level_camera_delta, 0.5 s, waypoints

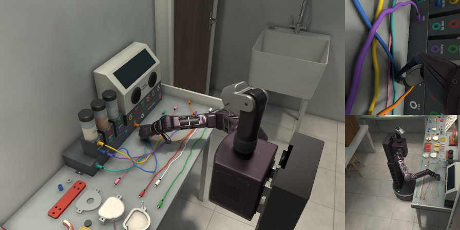R -139 1001 1089, -18 78 61, -96 -1 -27, 2, tips 12 29 104, 13 50 106, 6 37 61, -8 34 55, -18 33 49. Base. Camera 1012, 0 62 79, 100 0 0

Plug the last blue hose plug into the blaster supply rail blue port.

R501502500500500499498t504529486i506470484m500500494r500500495l501500495 B500500500
